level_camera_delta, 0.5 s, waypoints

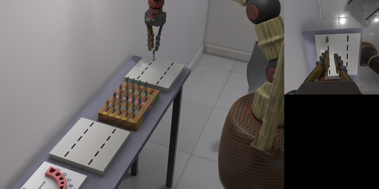R 86 945 1782, 0 100 -1, 91 -1 -40, 16. Base. Camera 1083, 2 57 82, 100 -3 0

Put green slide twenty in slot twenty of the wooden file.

R506514555501501500500 B500500500
